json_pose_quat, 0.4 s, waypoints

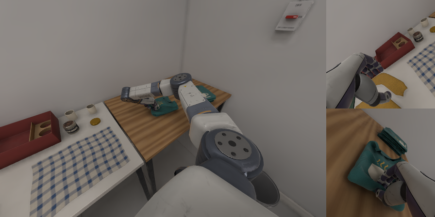R 544 -497 20, -9 -20 -97, -41 -89 22, 1, tips 16 43 122, 21 59 125, 4 58 124, -13 57 122, -28 57 110. L 488 260 262, 25 -7 -97, -94 24 -26, 51, tips 15 -14 124, 21 -80 126, 4 -80 125, -13 -80 122, -27 -83 110. Base. Head -52 40. Camera 102 -67 527, 47 -60 -64, -79 -62 0
{"right": {"position": [0.544, -0.497, 0.020], "rotation": [0.110, 0.971, -0.212, -0.024], "gripper": 0.001, "thumb": [0.016, 0.043, 0.122], "index": [0.021, 0.059, 0.125], "middle": [0.004, 0.058, 0.124], "ring": [-0.013, 0.057, 0.122], "little": [-0.028, 0.057, 0.110]}, "left": {"position": [0.488, 0.260, 0.262], "rotation": [0.080, -0.607, 0.784, -0.104], "gripper": 0.051, "thumb": [0.015, -0.014, 0.124], "index": [0.021, -0.080, 0.126], "middle": [0.004, -0.080, 0.125], "ring": [-0.013, -0.080, 0.122], "little": [-0.027, -0.083, 0.110]}, "base": [0.000, 0.000, 0.000], "head": [-0.907, 0.697]}

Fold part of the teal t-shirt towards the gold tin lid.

{"right": {"position": [0.542, -0.500, 0.040], "rotation": [0.095, 0.974, -0.205, -0.019], "gripper": 0.000, "thumb": [0.018, 0.057, 0.117], "index": [0.020, 0.047, 0.121], "middle": [0.005, 0.055, 0.123], "ring": [-0.013, 0.054, 0.121], "little": [-0.028, 0.056, 0.110]}, "left": {"gripper": 0.052, "ring": [-0.012, -0.080, 0.122], "little": [-0.028, -0.082, 0.110]}, "head": [-0.905, 0.697]}
